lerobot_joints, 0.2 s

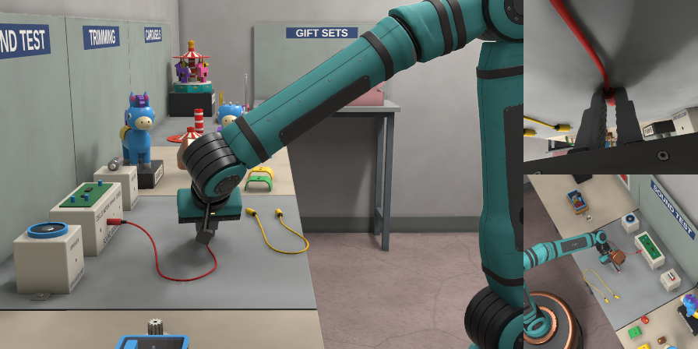R joints -6 2 120 -49 66 113, 637 -92 16, 10 -69 -72, 99 14 0, 11. Camera 595 1061 389, -6 -97 -22, -100 6 0
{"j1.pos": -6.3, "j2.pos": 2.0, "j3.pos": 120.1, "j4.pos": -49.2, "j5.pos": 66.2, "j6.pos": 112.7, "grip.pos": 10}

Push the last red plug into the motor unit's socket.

{"j1.pos": -6.3, "j2.pos": 1.7, "j3.pos": 119.6, "j4.pos": -49.0, "j5.pos": 66.7, "j6.pos": 112.0, "grip.pos": 0}
